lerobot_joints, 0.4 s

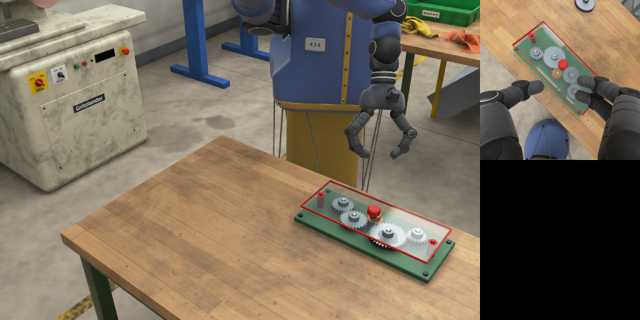R joints 127 5 -109 121 -71 -4 -78, 664 127 1065, 51 0 -86, 17 -98 10, 55, tips 0 -39 163, 15 38 165, -15 38 165. Torso joints 639. Base. Camera 1772 -28 1754, -83 -15 -54, -15 99 -4
{"j1.pos": 126.7, "j2.pos": 5.0, "j3.pos": -109.3, "j4.pos": 120.7, "j5.pos": -70.7, "j6.pos": -4.3, "j7.pos": -77.7, "grip.pos": 36, "thumb_x.pos": 0.0, "thumb_y.pos": -38.9, "thumb_z.pos": 162.9, "index_x.pos": 15.2, "index_y.pos": 38.0, "index_z.pos": 165.3, "middle_x.pos": -15.2, "middle_y.pos": 38.3, "middle_z.pos": 165.2, "t1.pos": 638.6, "forward.pos": 0.0, "left.pos": 0.0, "turn_left.pos": 0.0}

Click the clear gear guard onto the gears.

{"j1.pos": 127.5, "j2.pos": 4.9, "j3.pos": -108.5, "j4.pos": 121.6, "j5.pos": -71.1, "j6.pos": -3.0, "j7.pos": -76.6, "grip.pos": 36, "thumb_x.pos": 0.0, "thumb_y.pos": -39.0, "thumb_z.pos": 163.2, "index_x.pos": 15.2, "index_y.pos": 38.4, "index_z.pos": 164.8, "middle_x.pos": -15.2, "middle_y.pos": 38.8, "middle_z.pos": 165.1, "t1.pos": 639.1, "forward.pos": 0.0, "left.pos": 0.0, "turn_left.pos": 0.0}
